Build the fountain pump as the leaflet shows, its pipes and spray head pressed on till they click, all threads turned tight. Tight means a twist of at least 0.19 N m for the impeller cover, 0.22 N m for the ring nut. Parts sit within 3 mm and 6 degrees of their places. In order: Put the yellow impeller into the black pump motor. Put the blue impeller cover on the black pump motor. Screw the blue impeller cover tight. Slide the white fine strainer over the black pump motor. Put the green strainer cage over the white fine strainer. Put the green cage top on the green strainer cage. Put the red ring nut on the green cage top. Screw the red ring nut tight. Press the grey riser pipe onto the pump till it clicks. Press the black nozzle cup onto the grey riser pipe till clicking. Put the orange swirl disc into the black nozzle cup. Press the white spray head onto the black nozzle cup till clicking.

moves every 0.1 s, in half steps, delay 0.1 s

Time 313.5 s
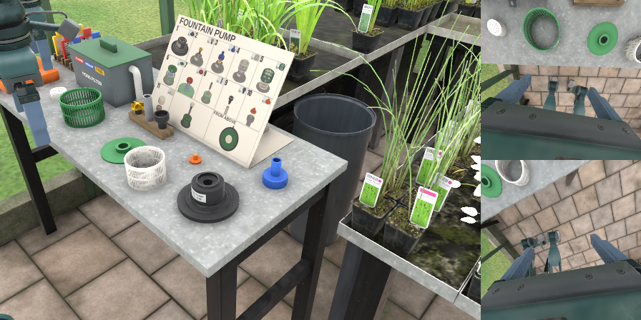C536 R422588390500600501557501418110e394525320 L384602487501600499557499418110e312556509

hold
B503499499
B509495495
B519489490
B528483485
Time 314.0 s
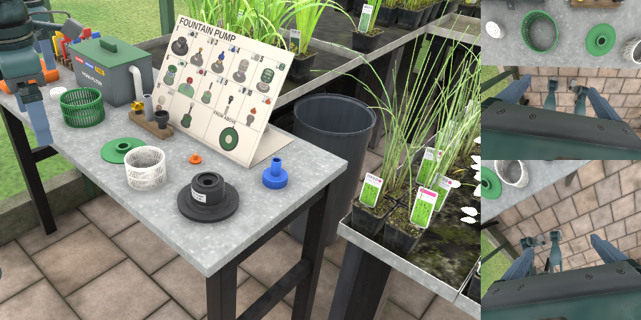C536 R425587389500600501556501417110e396525319 L388602487501600499557499418110e314556509

B537479481
B543475477
B549472474
B553469472
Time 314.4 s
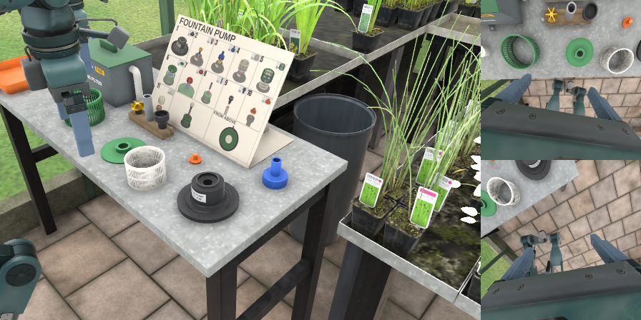C536 R444588383500600501551501414110e409525316 L413602483501600499551499414110e338556510

B556467471
B557466470
B556467470
B554468471
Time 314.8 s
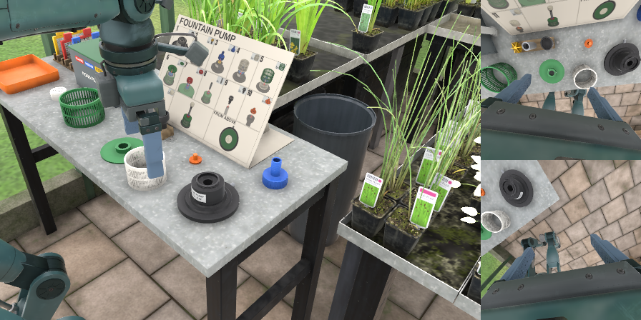C536 R472588372500600501543501410110e430525308 L450602474501600499543499410110e377556508

B551470473
B546473475
B540477479
B532481483
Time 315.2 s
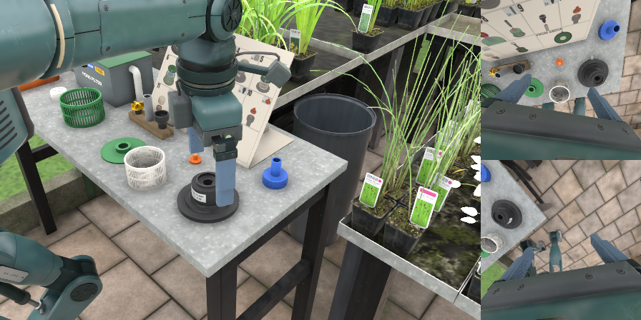C536 R495588360500600501536501407110e449525299 L482602464500600499536499407110e413556503

B524486487
B515492492
hold
hold
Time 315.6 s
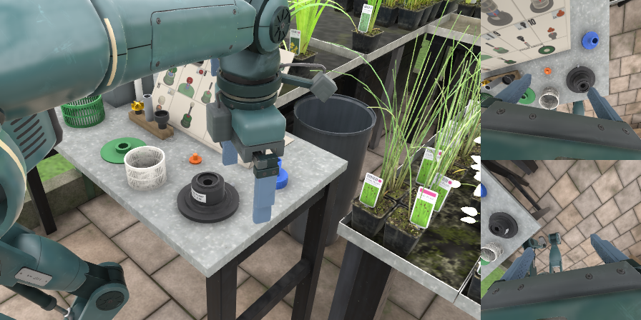C536 R505588354500600501533501405110e459525294 L495602458500600499533499406110e431556499

hold
hold
hold
hold
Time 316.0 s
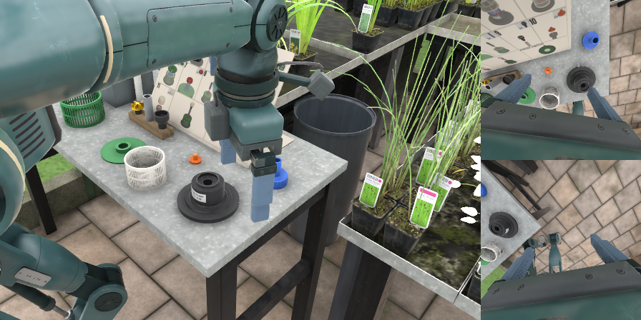C536 R504588355500600501533501406110e459525294 L494602459501600499533499406110e431556499

hold
L493478505500492500460
L484460514500482500460
L471462526500476500460
L460478534500470500460
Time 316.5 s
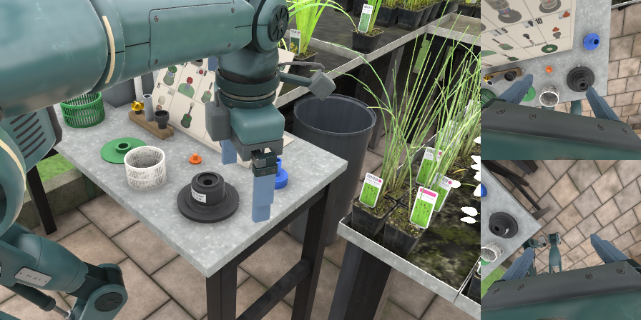C536 R504588354500600501533501406110e459525294 L493597460501600499539499408099e429554500

L454492543500466500465
L448504546500466500500
L446514548500466500500
L444520548500466502500
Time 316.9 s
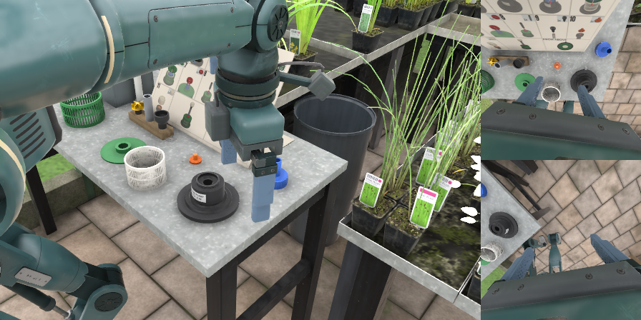C536 R504588355500600501533501406110e459525294 L483595469501600499560499420063e419554507

L444524548500466502500e436516534
L444526548500466500500e434516530
L445530550500466500500e431522528
L443534551500466502500e431524524
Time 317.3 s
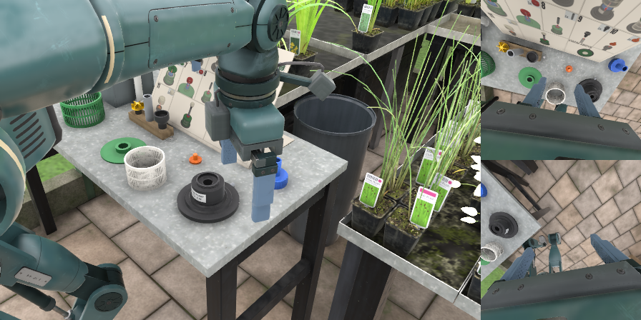C536 R504588354500600501533501406110e459525294 L471600480501600500579499438055e404558515

L443538551500466502500
L443538551500466500500
L443540551500466500500
L444544548500466500500
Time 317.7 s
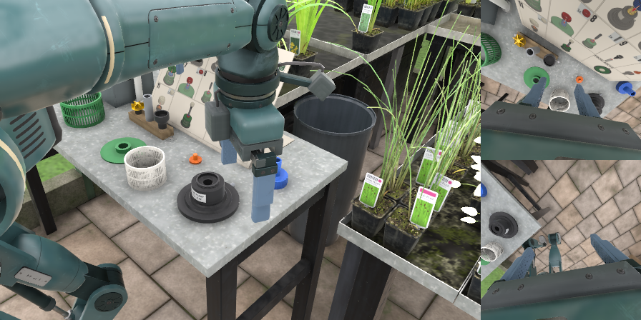C536 R504588354500600501533501406110e459525294 L457609493501600500593499464055e384566520

L444548548500466502500
L444548548500466502500
L446552548500466500500
L448556548500466500500
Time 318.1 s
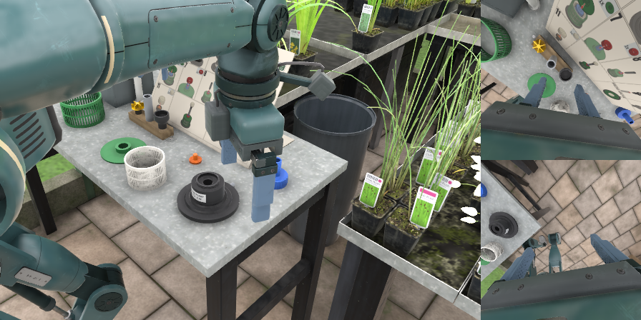C536 R504588355500600501533501406110e459525294 L445620504501600500599499490055e369574520

L450560546500466500500
L453564541500466500500
L462564532500470500500
L475558522502476500500
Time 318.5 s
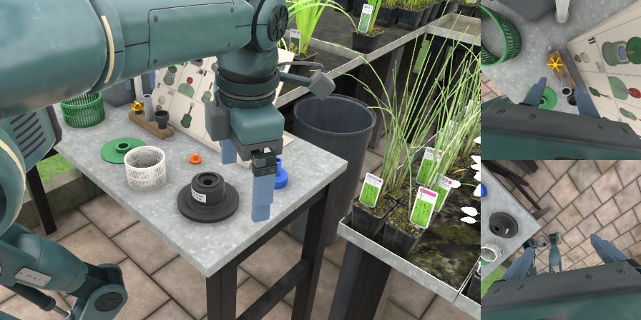C536 R504588355500600501533501406110e459525294 L434634513501600499599499516055e357578518

L487534510
L496510503500496500500
hold
hold
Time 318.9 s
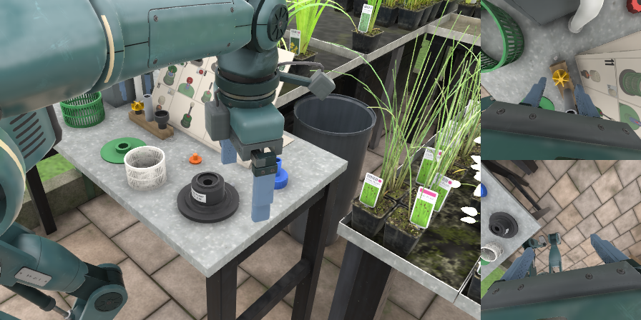C536 R504588354500600501533501406110e459525294 L432640516501600500597499524055e356579517

L500510502
L497522505500502500500
L497532505
L498534502
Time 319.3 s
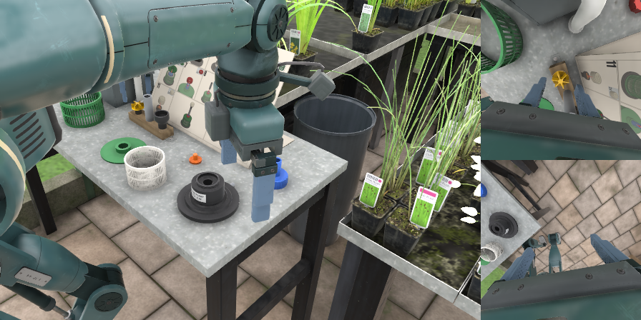C536 R504588354500600501533501406110e459525294 L432642516501600500597499523055e356579517

L500522500
hold
hold
L500498500500500500475
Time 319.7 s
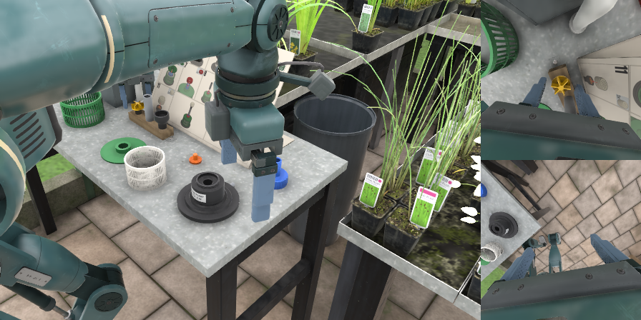C536 R504588355500600501533501406110e459525294 L431647516501600500597499523055e356579517

hold
L500500500
hold
hold
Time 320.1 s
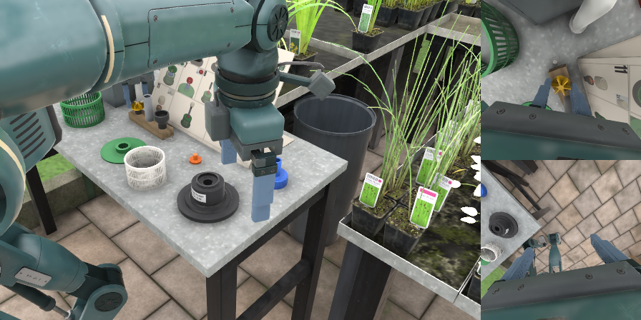C536 R504588355500600501533501406110e459525294 L431647516501600500597499523035e356579517

hold
L500500500500500500495
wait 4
L500478500
L500450500
L502424500500498500500
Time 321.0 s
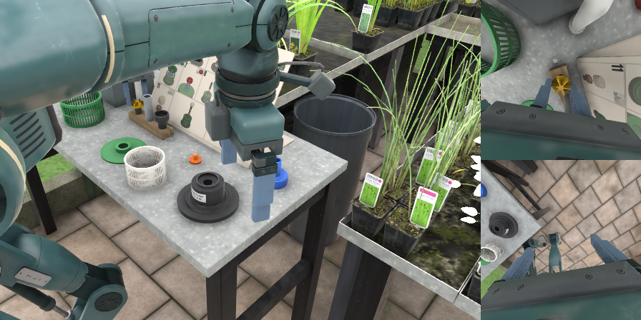C536 R504588355500600501533501406110e459525294 L431643516501600500597499523035e356579517

L505408495500494500500
L515408480500486500500
L525416462500478502500
L536430444500472502500
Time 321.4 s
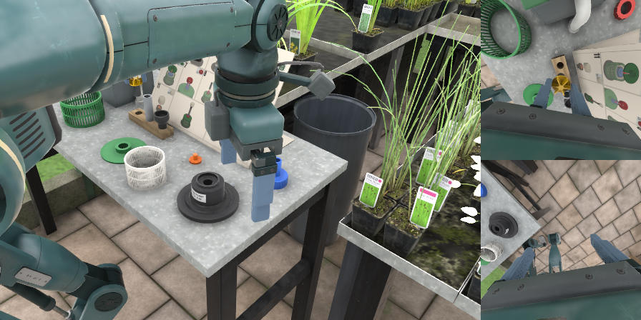C536 R504588355500600501533501406110e459525294 L434624513501600500595499531035e357578517

L545442431500468500500
L549454422500466500500e572462510
L553464418500464500500e578454507
L555472417500464500500
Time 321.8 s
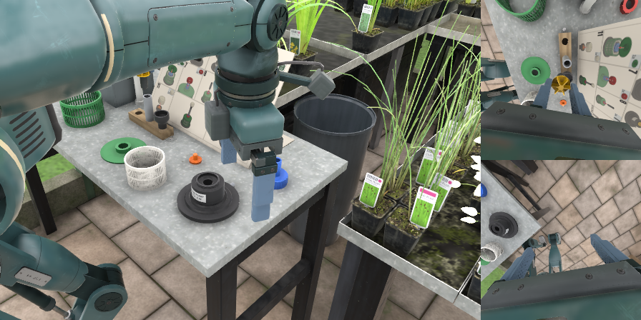C536 R504588355500600501533501406110e459525294 L443612497500600500585500553035e370572520

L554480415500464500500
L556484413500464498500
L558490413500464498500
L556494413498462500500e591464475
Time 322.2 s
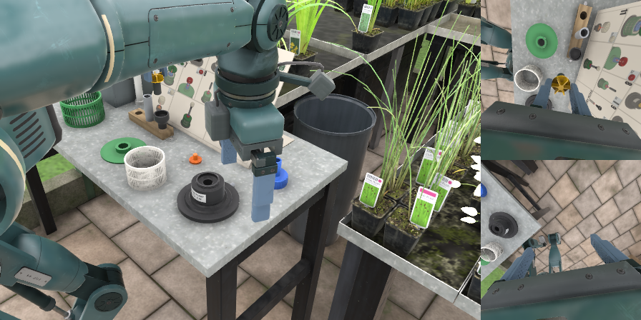C536 R504588355500600501533501406110e459525294 L455608478500600501568499573035e390563519

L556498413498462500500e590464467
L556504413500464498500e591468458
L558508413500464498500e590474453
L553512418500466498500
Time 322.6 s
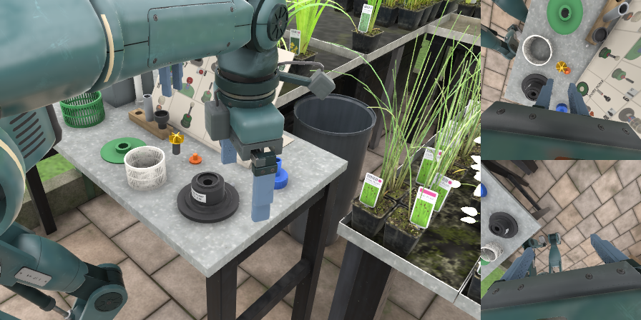C536 R504588355500600501533501406110e459525294 L468608459500600500545500589030e410556512

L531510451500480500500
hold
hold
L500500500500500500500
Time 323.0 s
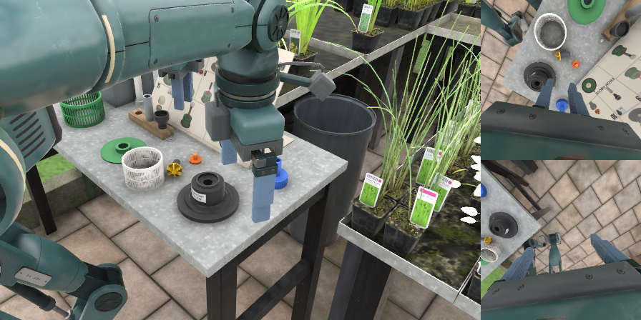C536 R504588355500600501533501406110e459525294 L473609450500600500534500594030e422553505

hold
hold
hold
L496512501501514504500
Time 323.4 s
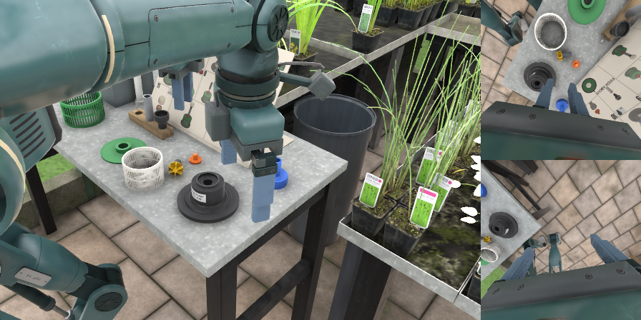C536 R504588354500600501533501406110e459525294 L473609450499600500534500594030e422553505

L494524501499530508500
L494530501499534508500
L494530499501534508500
L492530499503534510500
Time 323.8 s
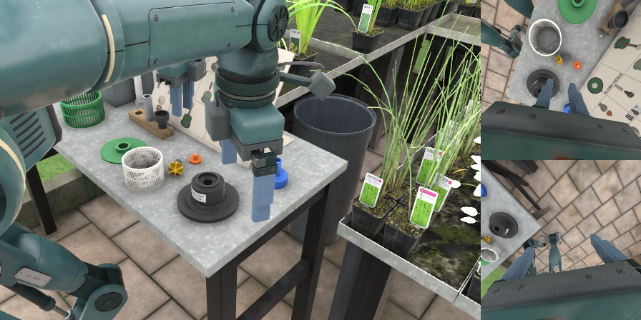C536 R504588355500600501533501406110e459525294 L472614450495600501552502586030e424556505

L494528501503534510500
L494528501501534508500
L494528501503534508500
L494530503503534508500
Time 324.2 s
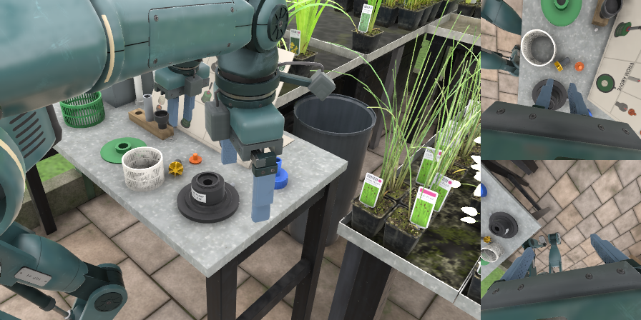C536 R504588355500600501533501406110e459525294 L471622450488599506574505567030e428560503

L494530503503534508500
L494528503505532507500
L494528501507532507500
L496528501507534505500e514502488
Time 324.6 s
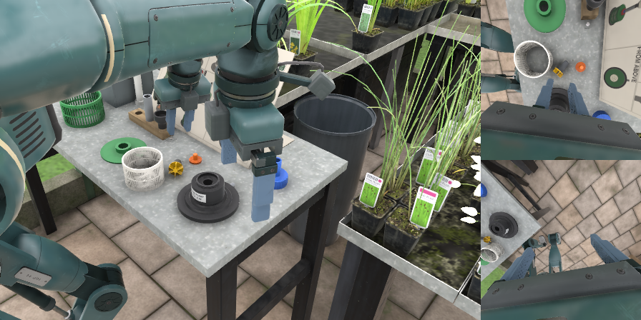C536 R504588355500600501533501406110e459525294 L470627450485598512587507549030e430562502

L494530503505534505500
L495532505505534507500
L495534507507532507500
L495538509509532505500
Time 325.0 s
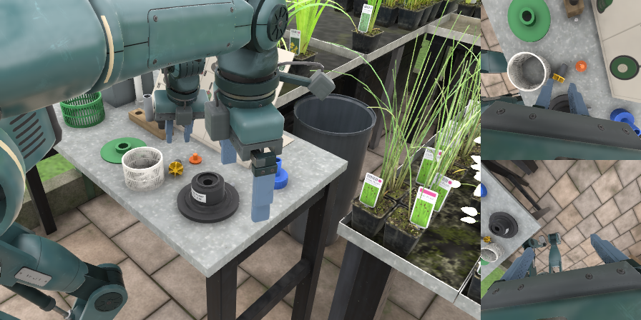C536 R504588355500600501533501406110e459525294 L469634451485597521596510525030e433564500

L496542511508534503500
L496546513507530503500
L496544515504524501500
L497528510502514502500
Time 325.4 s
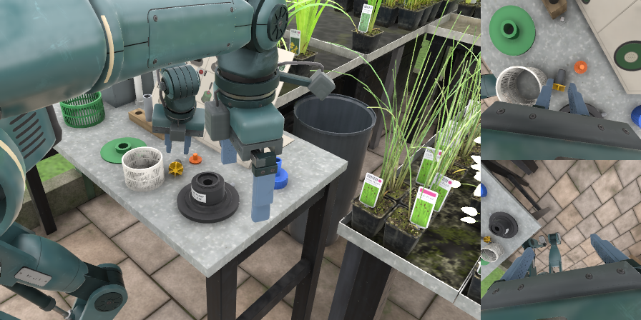C536 R504588355500600501533501406110e459525294 L468644454488595529599512503030e436568498

L499510504
hold
hold
L499512504500500500497
L495526509
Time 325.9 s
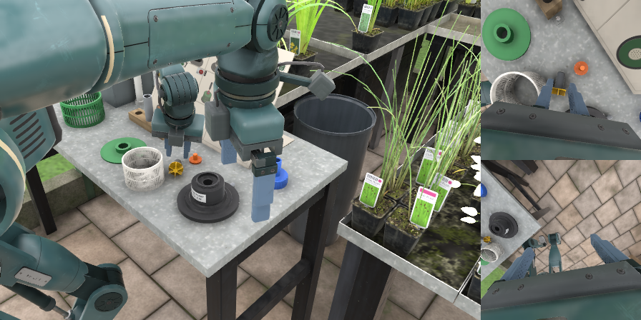C536 R504588355500600501533501406110e459525294 L467647455489595531599512499030e436570498

L494534511
L496534511
L497530510
L497524508
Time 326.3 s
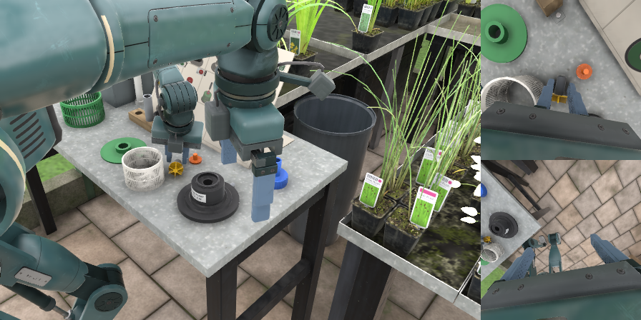C536 R504588355500600501533501406110e459525294 L466653457489595531599512499027e435573499

L497516507
L499510504
hold
hold
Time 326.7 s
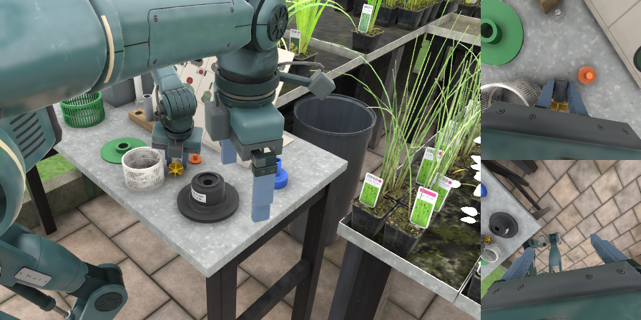C536 R504588355500600501533501406110e459525294 L466657458489595531599512499027e435575500

L500500498500500498486
hold
hold
hold
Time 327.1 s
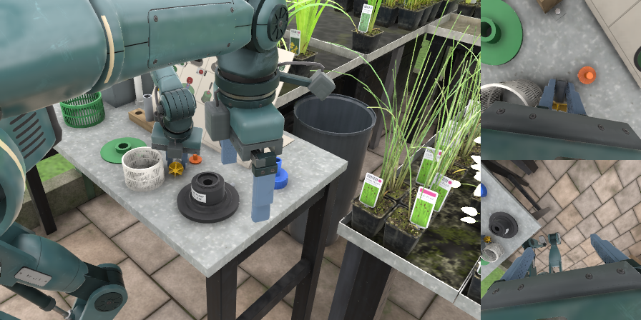C536 R504588355500600501533501406110e459525294 L466657458490595531599511499019e435575500

hold
hold
L503474495500498500500
L505450493498496500500
L503448508496486499500e482468515
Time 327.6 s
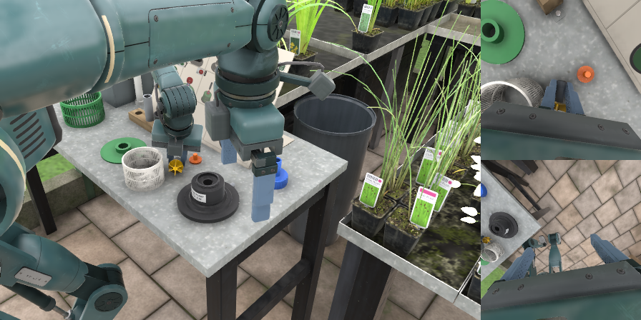C536 R504588354500600501533501406110e459525294 L467652457489595530599511501018e434572500

L498460529491476495500
L496474543491470493500
L494486545491468493500
L498496543493470493500
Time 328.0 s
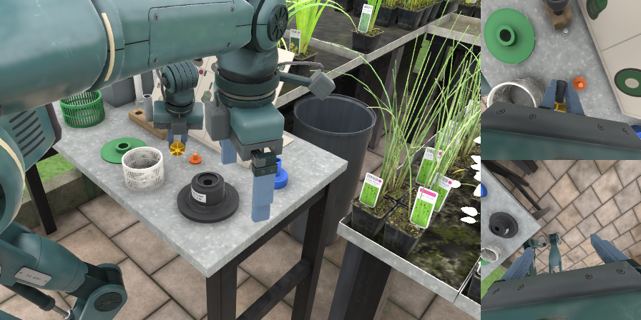C536 R504588355500600501533501406110e459524294 L466645465488597521598508521018e425569507

L498504543493470493500
L498514541493470491500
L500522538495470491500
L500526538495470491500
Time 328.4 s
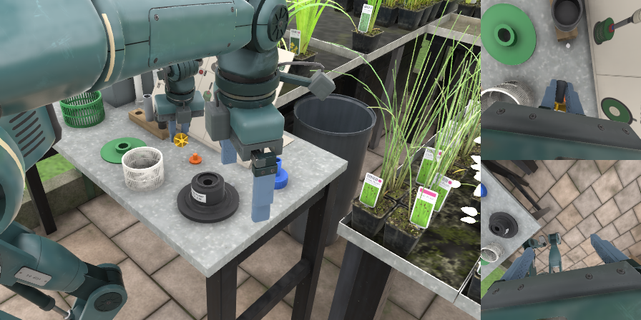C536 R504588355500600501533501406110e459524294 L466647473490599514592504540018e417571512

L501528536495470491500
L502534526497478492500
L500538514499486494500
L499534506
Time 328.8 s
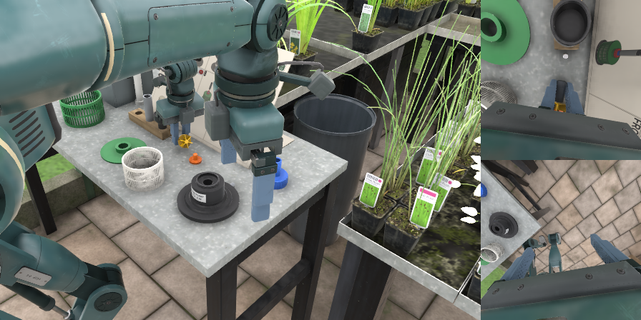C536 R504588355500600501533501406110e459524294 L466655480494599509582500557018e411575515

L498526502
L500516500
hold
hold
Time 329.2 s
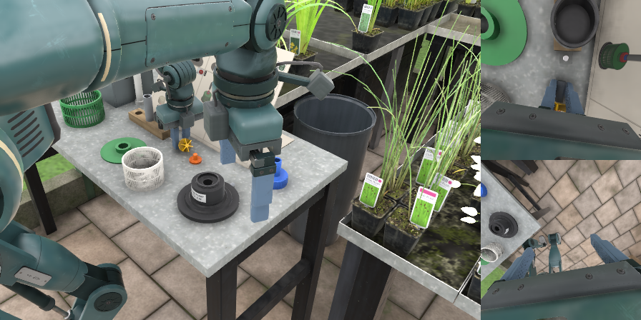C536 R504588354500600501533501406110e459524294 L466657480494599510582499558018e411576515

hold
L500486500
L502458498496502499500e488476504
L508446487487506492500
L510456472478512487500
